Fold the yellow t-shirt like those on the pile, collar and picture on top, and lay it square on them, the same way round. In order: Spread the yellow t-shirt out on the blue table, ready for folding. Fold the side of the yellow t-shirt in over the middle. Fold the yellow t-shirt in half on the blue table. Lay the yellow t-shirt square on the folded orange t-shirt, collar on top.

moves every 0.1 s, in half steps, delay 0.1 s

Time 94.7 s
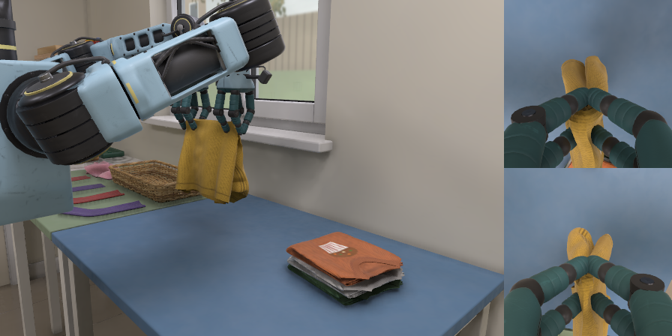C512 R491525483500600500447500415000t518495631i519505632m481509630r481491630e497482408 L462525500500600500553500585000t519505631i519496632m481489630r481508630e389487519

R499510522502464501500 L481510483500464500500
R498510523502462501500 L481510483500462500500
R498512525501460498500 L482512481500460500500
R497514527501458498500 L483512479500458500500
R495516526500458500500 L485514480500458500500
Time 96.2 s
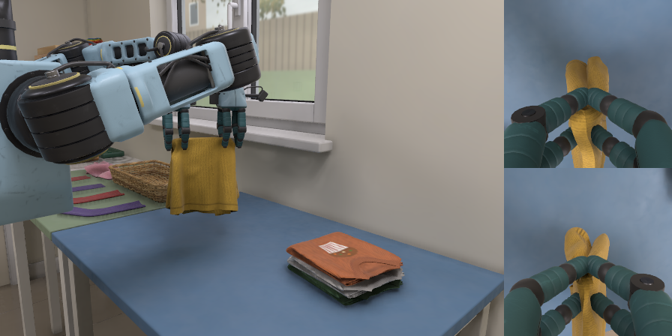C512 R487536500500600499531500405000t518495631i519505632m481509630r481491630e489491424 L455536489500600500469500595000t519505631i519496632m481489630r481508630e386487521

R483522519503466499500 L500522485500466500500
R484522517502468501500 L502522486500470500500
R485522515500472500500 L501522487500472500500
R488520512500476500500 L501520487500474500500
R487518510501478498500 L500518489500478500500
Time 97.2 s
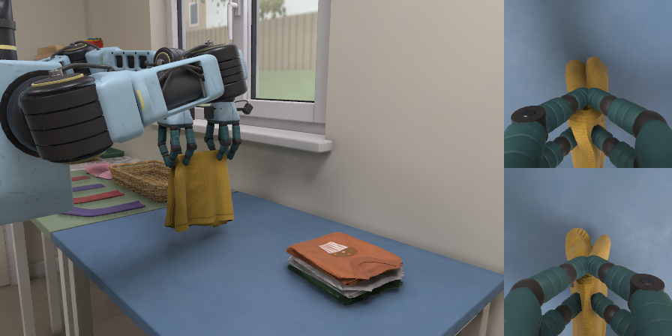C512 R482545507500600499564500423000t518495631i519505632m481509630r481491630e484496430 L456545485500600500436500577000t519505631i519496632m481489630r481508630e388489520

hold
hold
R499500497
hold
hold
hold
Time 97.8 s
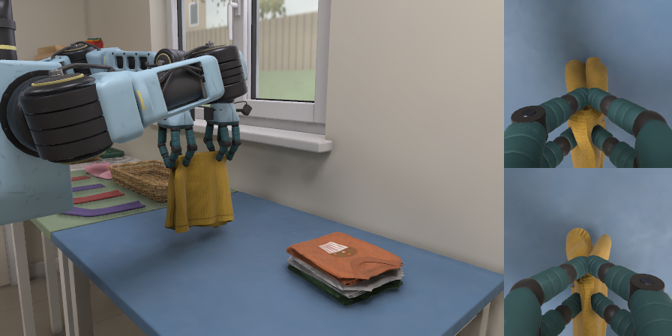C512 R482545507500600500566500424000t518495631i519505632m481509630r481491630e484496430 L456545485500600500435500576000t519505631i519496632m481489630r481508630e388489520

hold
R500498496 L501500498
hold
hold
hold
L499498497
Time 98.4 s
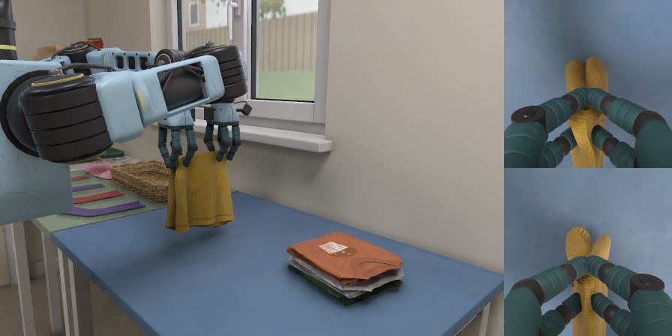C512 R482545507500600500565500424000t518495631i519505632m481509630r481491630e485496430 L456545485500600500435500576000t519505631i519496632m481489630r481508630e389489520

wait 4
R502504495502500501500 L502504495502500501500
R504510491505500504500 L503510493505500502500
R508516488506500505500 L507516490506500505500
R508516486508500506500 L508516488508500506500
R508514486506500505500 L510514487508500506500
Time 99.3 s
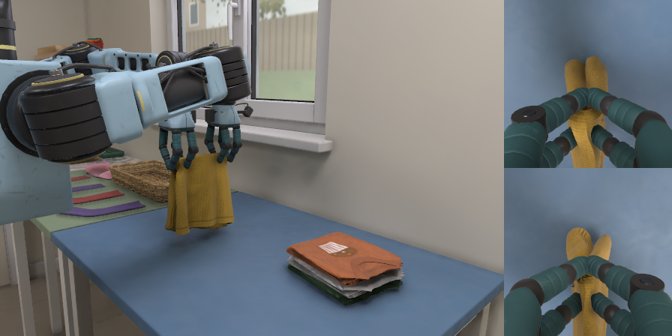C512 R483547506498600503565504424000t518495631i519505632m481509630r481491630e488497427 L457547484498600503435497576000t519505631i519496632m481489630r481508630e392489518

R511512485506500505500 L511512485506498505500
R512510483506500505500 L512510483506498505500
R515508481506500505500 L515510481506500505500
R520506476506500507500 L520508476506500505500
R524506471506500507500 L523506473506500505500
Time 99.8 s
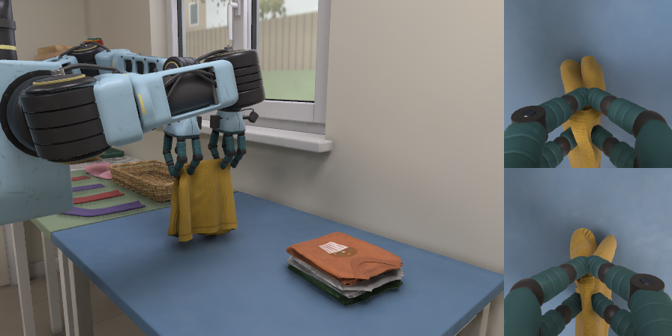C512 R485550503494600507565509425000t518495631i519505632m481509630r481490630e493498423 L460550481494600507435491575000t519505631i519496632m481489630r481508630e397489515

R527506468506500505500 L527504468506500505500
R530504467506500505500 L528504467505500504500
R528504467 L528504467505500502500
R526504470505498504500 L525506469505500502500
R520506476 L520506476
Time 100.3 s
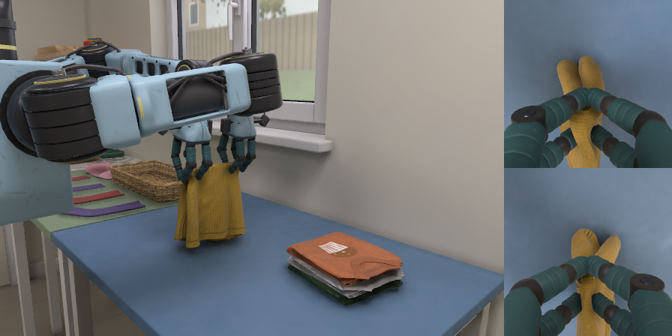C512 R492551497490599512564516425000t518495631i519505632m481509630r481490630e501500413 L466551475490599512435484575000t519505631i519496632m481489630r481508630e407489506

R514506482 L514506484502500501500
R507510490 L506508492
R500512496496500498500 L499512497497500497500
R496516500494500495500 L496516500494500493500
R494516504491500491500 L492518503491500491500
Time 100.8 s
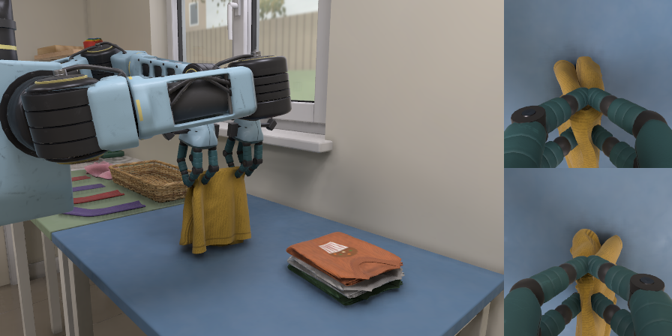C512 R494553494489599512565516426000t518495631i519505632m481509630r481490630e502501411 L469553472489599512435484575000t519505631i519496632m481489630r481508630e409491505

R490516507490500489500 L490516507489500491500
R487514510488500488500 L487514510487500490500
R482512516488500488500 L482512516486500487500
R475510522486500487500 L477512523486500487500
R468510527486500487500 L470510528486500487500e447510546
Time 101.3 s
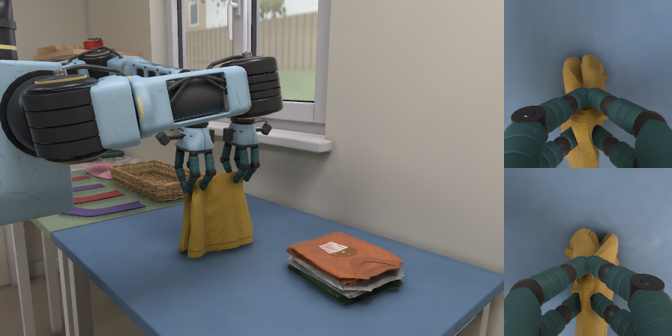C512 R492557496497600504566505425000t518495631i519505632m481509630r481490630e497501418 L467557474497600503435496576000t519505631i519496632m481489630r481508630e402493513

R464508532484500486500 L466508531484500486500e440508546
R464508532486500487500 L463508534486498487500
R464508532486500487500 L465508535485498489500
R467508529490500489500 L469508530489500491500
R473508525491500491500 L473508525492500494500
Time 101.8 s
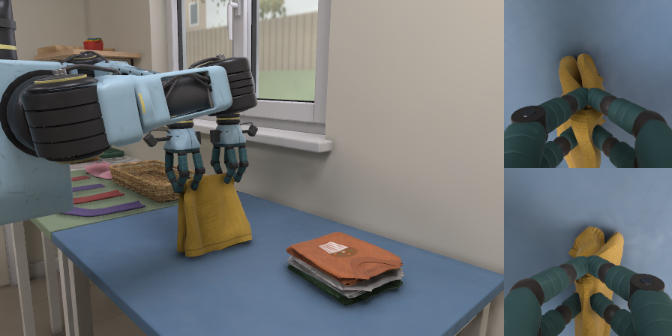C512 R486559502505600493565492425000t518495631i519505632m481509630r481491630e488501429 L461559480506600494435509575000t519505631i519496632m481489630r481508630e391495520

R481508518 L481510518495500496500
R487510510 L487510510
R492512503 L491512505
R495512502 L495512502
R496512500 L496512500
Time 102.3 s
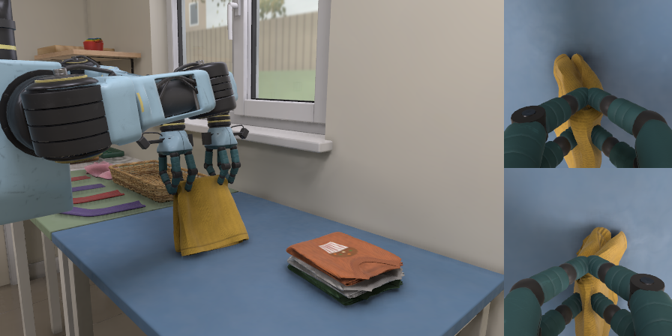C512 R482561506509599489565486425000t518495631i519505632m481509630r481491630e479504435 L457561484509599490435514575000t519505631i519496632m481489630r481508630e384497524

R496512498 L497510501
hold
R499502497 L498504499
hold
L499500497
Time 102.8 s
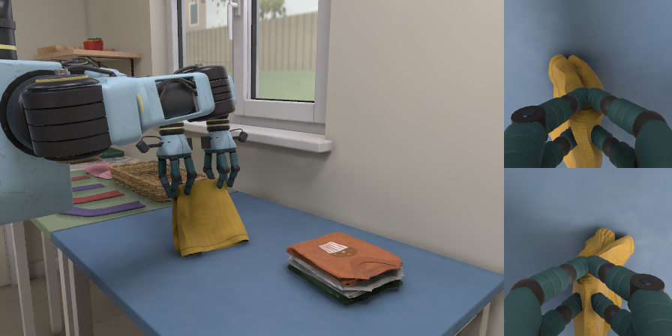C512 R482563507509599489565486425000t518495631i519505632m481509630r481491630e479505436 L456563485509599490435514575000t519505631i519496632m481489630r481508630e384498525

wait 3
R502500495 L502498496
R504500491502500501500 L505500494502500501500
R510502487505500502500 L510502487503500503500
R514502482506500505500 L514504482506500505500
R521504477508500508500 L520504476508500508500
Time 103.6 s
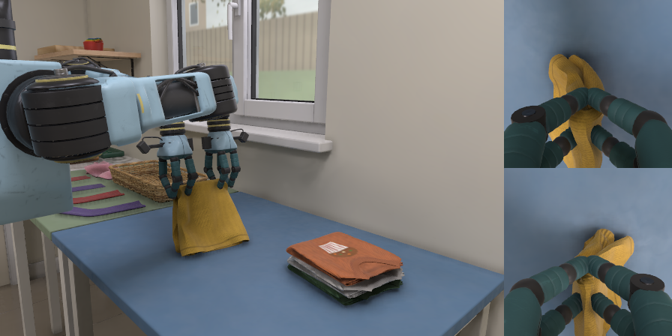C512 R483564506508599491565488425000t518495631i519505632m481509630r481491630e482504433 L457564484508599491435512575000t519505631i519496632m481489630r481508630e387498523

R524504471509500509500 L525504474509500509500
R527506468511500509500 L528506471511500509500
R530506467513500510500e551494450 L530506467513500510500
R533506465514500513500e551500448 L533506466515500511500
R533506465514500513500 L533508465515500511500
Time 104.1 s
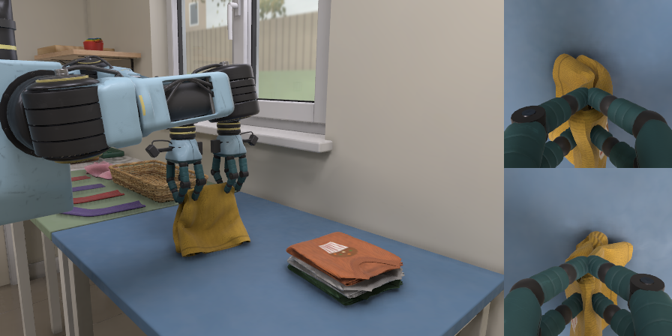C512 R488565501502600499565498424000t518495631i519505632m481509630r481491630e493504423 L463565479501600498435502576000t519505631i519496632m481489630r481508630e399497516

R534508463514500513500 L534508463515500511500
R534508463514500513500 L534508463515500511500
R533508465514500513500 L533508465515500511500
R533508466514500513500 L533508466513500510500
R532508468512500512500 L529506469513500510500
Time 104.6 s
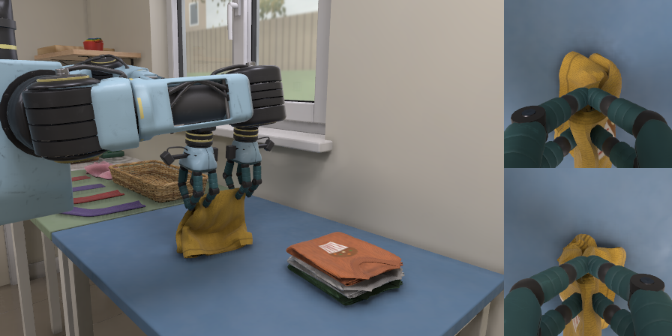C512 R496567493492599509565512425000t518495631i519505632m481509630r481490630e503506410 L471567471492599509435488575000t519505631i519496632m481489630r481508630e412497504

R528506471511500509500 L526506472511500509500
R522504475509498509500 L522506475510500507500
R518504480508500506500 L518504480508500506500
R514504484506500505500 L513502486507500503500
R509502491 L509502491505500502500
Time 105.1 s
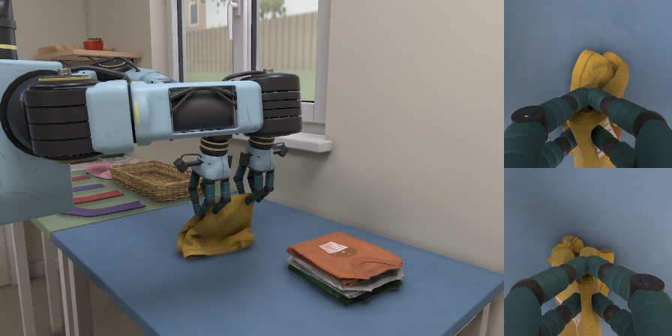C512 R501568488486598517564522426000t518495631i519505632m481508630r481490630e507508403 L476568466485598516436478574000t519505631i519496632m481489630r481508630e418499495

R502500495 L502500495
hold
hold
hold
hold
hold
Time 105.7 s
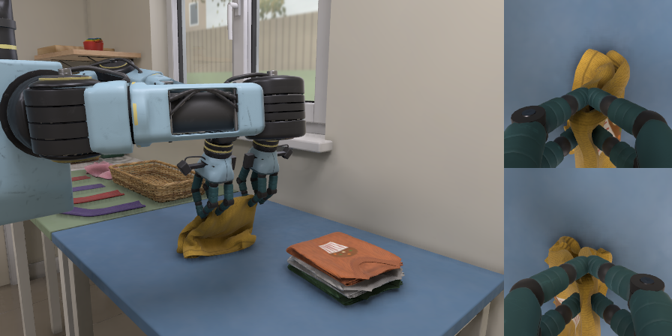C512 R502569487484597518563524427000t518495631i519505632m481508630r481490630e507509401 L477568465484597518437476573000t519505631i519496632m481490630r481508630e420499492

R497498503 L497500503
hold
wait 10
L496498498
R499498497 L499498497
R501500494 L500500496
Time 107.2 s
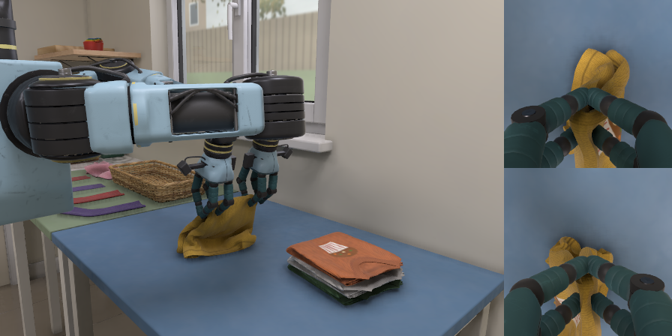C512 R502569488484597518563524427000t518495631i519505632m481508630r481490630e507509401 L477569465484597518437476574000t519505631i519496632m481490630r481508630e420499492

R504502491498500499500 L503502493498500499500
R508504488 L505504489497500497500
R512506483497502497500 L509506484
R513506480495502496500 L511508481495502496500
R515508476495502496500 L513510480495502496500
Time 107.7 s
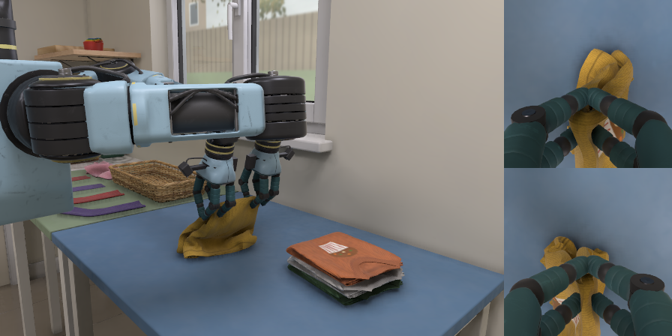C512 R504570485485597517563522426000t518495631i519505632m481508630r481490630e508509399 L479569463485597517437477574000t519505631i519496632m481490630r481508630e421501490

R515508476495502496500 L514510478495502496500
R515510476495502496500 L514510478495502496500
R516510474495502496500 L516510479495502496500
R517510477495502496500 L514508478495502496500
R517508477495502496500 L514508478495502496500
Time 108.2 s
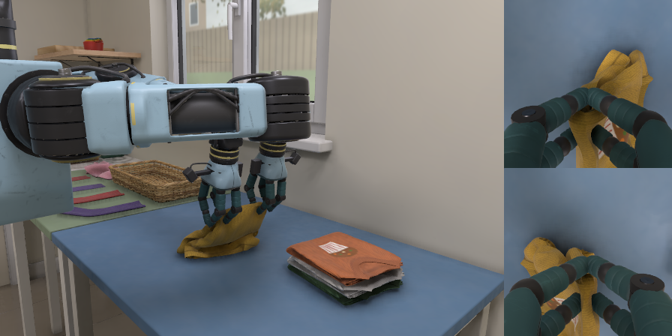C512 R508572481488598514563519424000t518495631i519505632m481508630r481490630e509509397 L482572459488598514437481576000t519505631i519496632m481489630r481508630e423502488

R513508480495502496500 L513508482495502496500
R510506483 L509506484
R506504487496500498500 L506504487497500497500
R504502491 L503502493
L502502496499500497500
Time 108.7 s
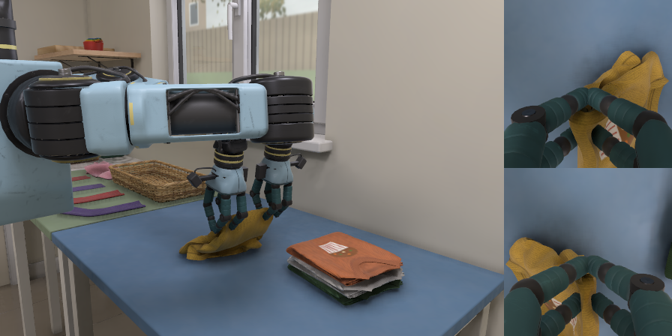C512 R511574476491599511562515423000t518495631i519505632m481509630r481490630e509509394 L485574455490599511438485577000t519505631i519496632m481489630r481508630e424505485

hold
hold
R498498499 L496498498
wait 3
Lt500480488i500532478m500527484r500474484
L496498500t500490494i500518489m500517492r500484492
Lt500501499i500500497m500505499r500498499
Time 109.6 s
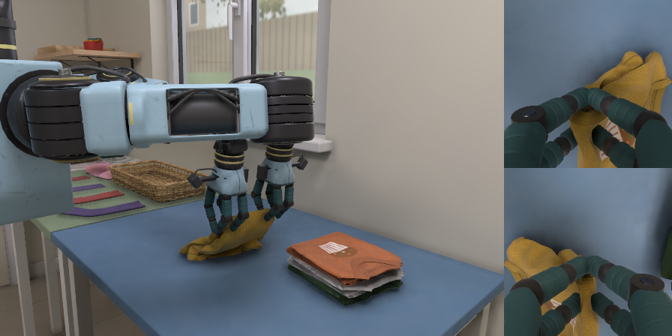C512 R512574476491599511562514423000t518495631i519505632m481509630r481490630e509509394 L486574454491599511438486577000t519505631i519496632m481489630r481508630e424505484

Lt500505500i500494499m500500501r500503501
hold
Lr500501501
Lt500504500i500495500m500499500r500503501
hold
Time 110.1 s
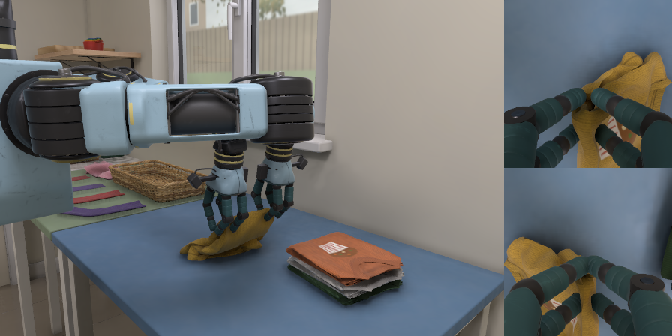C512 R512574476491599511562514423000t518495631i519505632m481509630r481490630e509509394 L486574454491599511438486577005t519511631i519490631m481488632r481512631e424504485

L496498498r500503500
Lr500501499
Lt500503500i500497500m500497499r500502499
Li500497500
L496498500
Lm500499500
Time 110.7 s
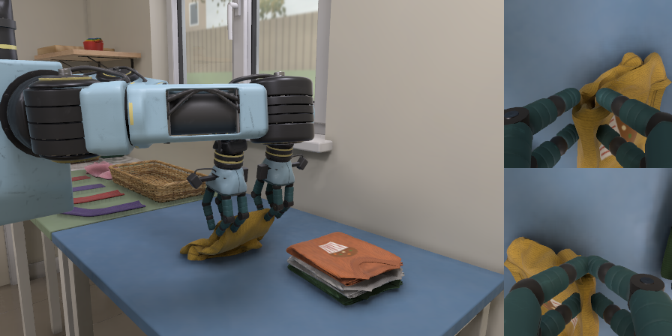C512 R512574476491599511562514423000t518495631i519505632m481509630r481490630e509509394 L485574454491599511438486577014t519515631i519485631m481485631r481516631e424504485

Lt500503500i500497500m500497500r500503500
L496498498i500497500
hold
hold
Lt500503500i500497500m500497500r500503500
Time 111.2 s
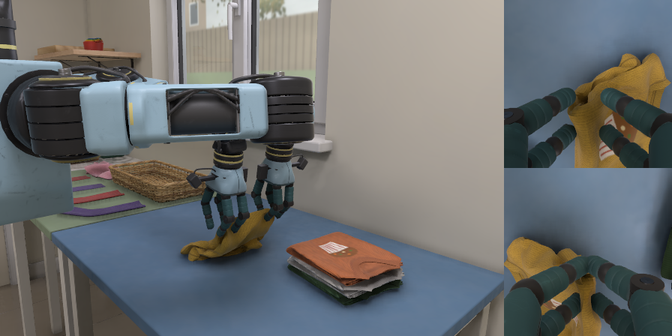C512 R512574476491599511562514423000t518495631i519505632m481509630r481490630e509509394 L485573454491599511438486577020t519518631i519482631m481482631r481518631e424504485

L496498500
hold
hold
L496498498t500503500i500497500m500497500r500503500
Li500497500m500497500r500503500
hold
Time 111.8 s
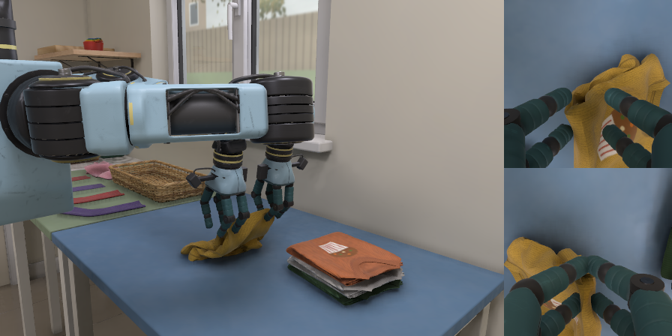C512 R512574476491599511562514423000t518495631i519505632m481509630r481490630e509509394 L485573454491599511438486577028t519522631i519478631m481478631r481522631e424504485

hold
L496496500
L495490502498502499500
L494484504496502498500
L494480504495504498500
L493478506495504496500
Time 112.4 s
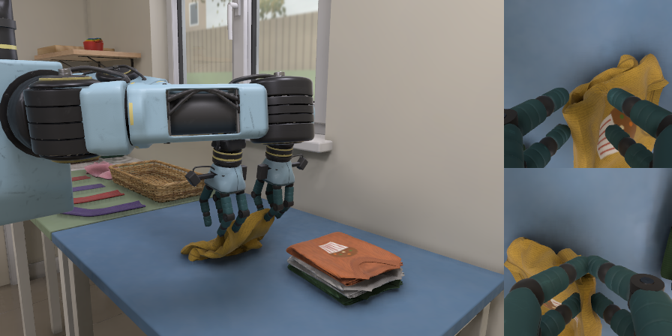C512 R512574476491599511562514423000t518495631i519505632m481509630r481490630e509509394 L485572454492599510438487578031t519524631i519476631m481476631r481524631e423503486

L490476507495506496500
L490476509496508498500
L490476509496510498500
L489478510496510498500
L488480512495512498500
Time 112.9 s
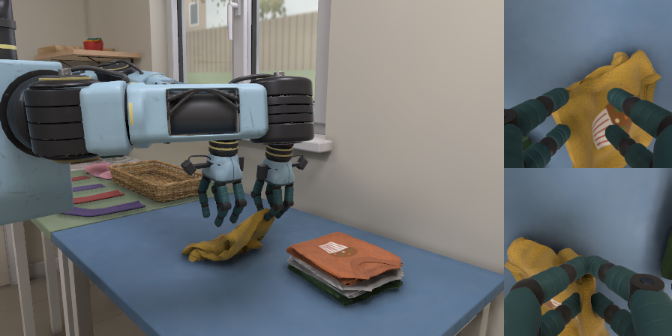C512 R512574476491599511562514423000t518495631i519505632m481509630r481490630e509509394 L483567456494600507442491581031t519524631i519476631m481476631r481524631e421500491

L487482514495512498500
L487486514495514498500
L486492516496516498500
L487496520496520498500
L486500527498524499500
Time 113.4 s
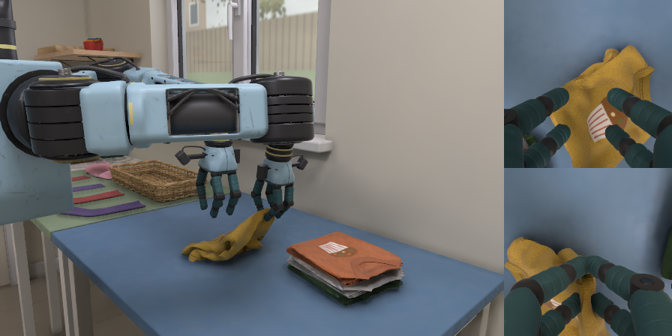C512 R512574476491599511562514423000t518495631i519505632m481509630r481490630e509509394 L481564459497600504451495587031t519524631i519476631m481476631r481524631e418499496

L487502534497528501500
L488506541496532500500
L488508547496536498500
L489510554496542498500
L491510559498544499500
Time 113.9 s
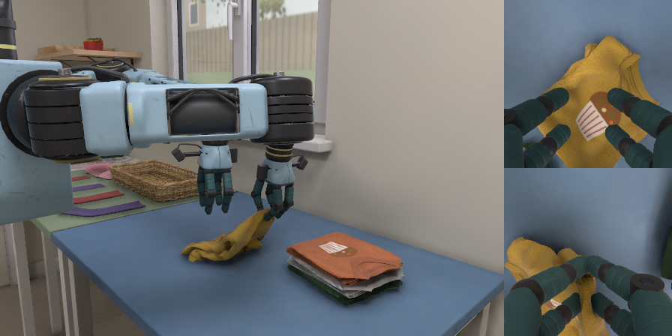C512 R512574476491599511562515423000t518495631i519505632m481509630r481490630e509509394 L480565466498600502469497595031t519524631i519476631m481476631r481524631e414500502

L492512562498546499500
L494514563498548499500
L496516564499548497500
L497516560499546497500
L500516555499544497500
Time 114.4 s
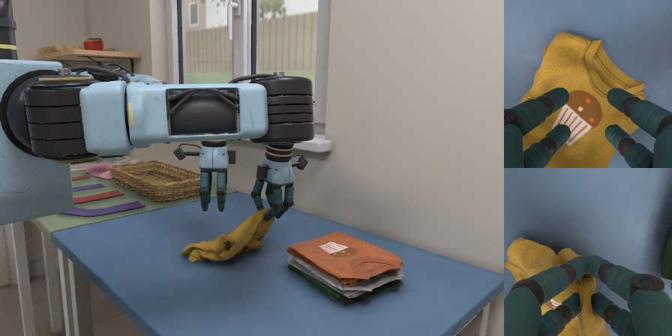C512 R512574476491599511562514423000t518495631i519505632m481509630r481490630e509509394 L479568479499600501503499600031t519524631i519476631m481476631r481524631e409502508

L503518547498540499500
L505518542498538499500
L508518536500534500500
L508518532501532498500
L507520529501530498500
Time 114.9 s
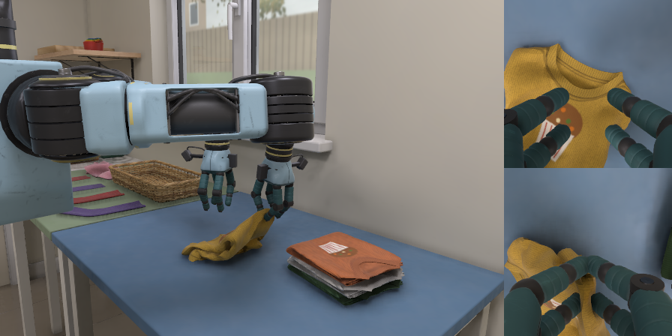C512 R512574476491599511562514423000t518495631i519505632m481509630r481490630e509509394 L480572490500600499535501594031t519524631i519476631m481476631r481524631e407506511

L507520527501528498500
L508520526500526500500
L509522524500526500500
L508524521500524500500
L508524521501522498500
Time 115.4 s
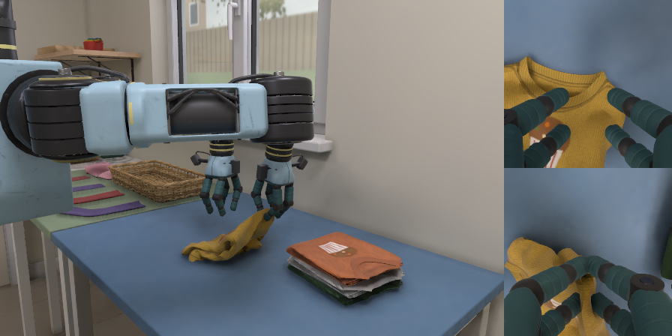C512 R512574476491599511562514423000t518495631i519505632m481509630r481490630e509509394 L482577495500600499552501586031t519524631i519476631m481476631r481524631e408509510

L507524518501520498500
L507522518501520498500
L508522517501518498500
L507522514500516500500
L508520512500514500500
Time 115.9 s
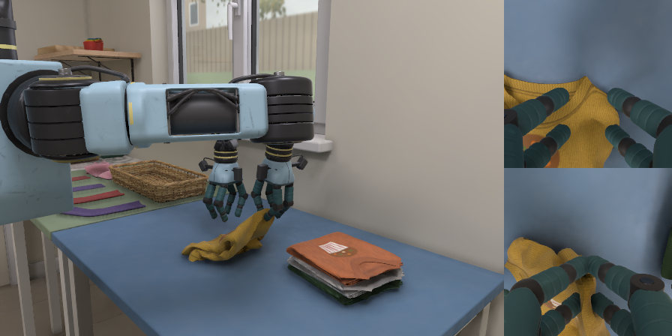C512 R512574476491599511562514423000t518495631i519505632m481509630r481490630e509509394 L485582500500600499565501576031t519524631i519476631m481476631r481524631e410513509

L506518511503512499500
L507516510503512499500
L504514506
hold
L499502502500502500500
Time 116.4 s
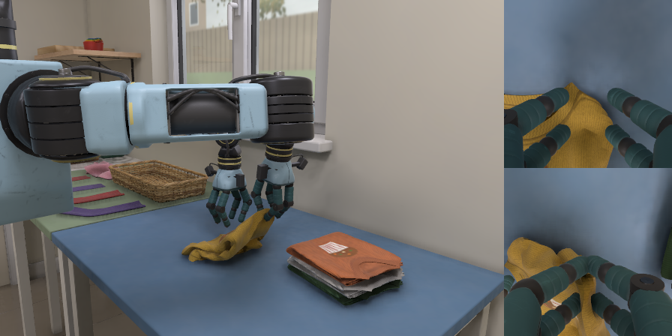C512 R512574476491599511562514423000t518495631i519505632m481509630r481490630e509509394 L487586502500600500571500570031t519524631i519476631m481476631r481524631e411515507

hold
hold
hold
L496500498
L496504498501500498500
L496508498
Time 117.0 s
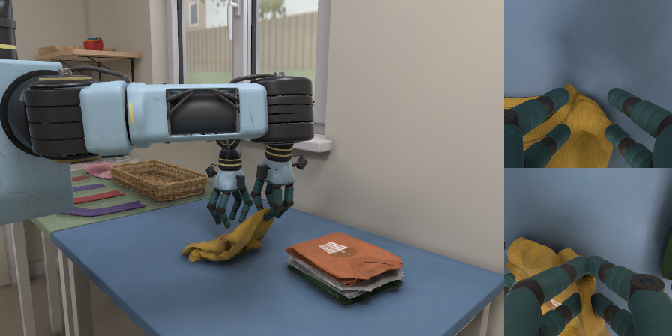C512 R512574476491599511562514423000t518495631i519505632m481509630r481490630e509509394 L487587502500600500572500569031t519524631i519476631m481476631r481524631e412515506

L496512498501500498500
L496514498501500498500
L497516497
L497518497503500497500
L497520497
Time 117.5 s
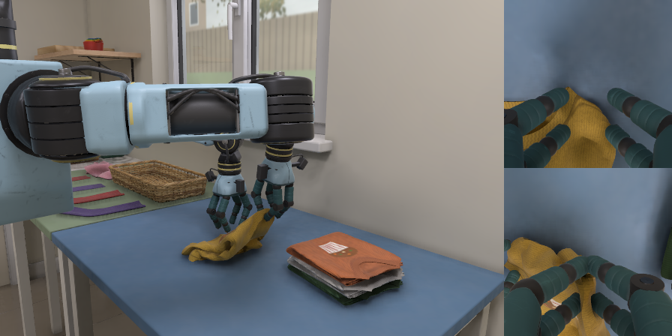C512 R512574476491599511562514423000t518495631i519505632m481509630r481490630e509509394 L487590501501600501572499569031t519524631i519476631m481476631r481524631e411517506

L495518496
L495516498501500498500
L496510498
L496508498501500498500
hold
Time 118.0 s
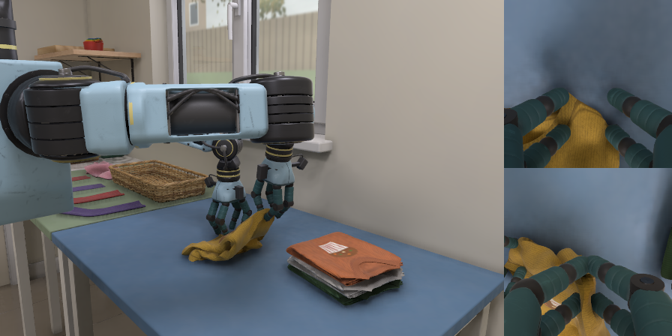C512 R512574476491599511562514423000t518495631i519505632m481509630r481490630e509509394 L486593501502600502572497569031t519524631i519476631m481476631r481524631e411518506

hold
hold
L497500501t500498499i500504499m500502499r500497499
Lt500493498i500511497m500510498r500490497
Lt500498500i500504499m500503500r500496499
Lt500493498i500511496m500511497r500489497
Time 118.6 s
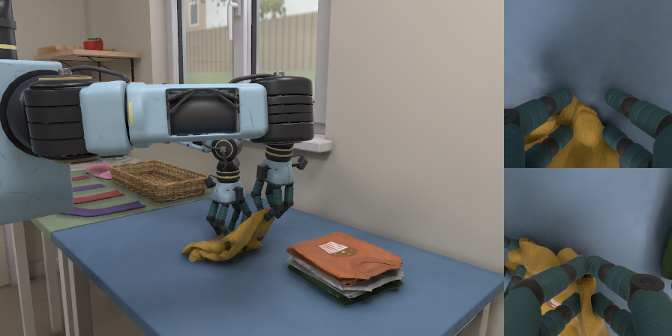C512 R512574476491599511562514423000t518495631i519505632m481509630r481490630e509509394 L486594501502600502572497569020t519519630i519483630m481482630r481518629e411519507

Lt500500501i500501501m500500501r500500501
Lt500493498i500510497m500510497r500490497
Lt500501501i500499501m500500501r500500501
Lt500494498i500508497m500509497r500491497
Lt500502502i500497502m500498502r500503502
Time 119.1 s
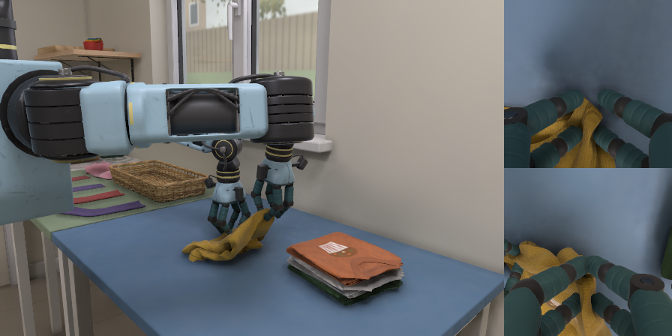C512 R512574476491599511562514423000t518495631i519505632m481509630r481490630e509509394 L486594501502600502572497569009t519515629i519489628m481489628r481511628e411519507

Lt500496499i500507498m500507498r500494498
Lt500502501i500498502m500498502r500502502
Lt500495498i500507498m500508498r500492498
Lt500501501i500497502m500498501r500502502
Lt500494498i500508497m500509496r500491497
Lt500502502i500498502m500500501r500500501
Lt500495498i500508497m500510496r500490496
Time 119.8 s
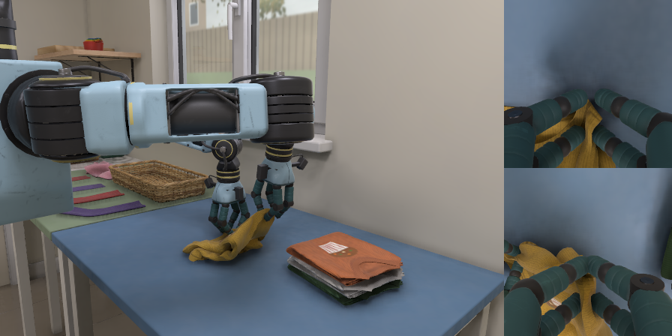C512 R512574476491599511562514423000t518495631i519505632m481509630r481490630e509509394 L486594501502600502572497569001t519511629i519494628m481491629r481509629e411519507

Lt500500502i500495503m500495502r500504502
Lt500500501i500500501m500501500r500498500
Lt500495498i500508496m500511495r500488495
Lt500499500i500500501m500501500r500498499
Lt500494497i500508496m500510496r500490495
Lt500502501i500498502m500501500r500499500
Lt500496498i500507497m500509496r500490496
Lt500499502i500499503m500496502r500503502
Li500500502r500503501
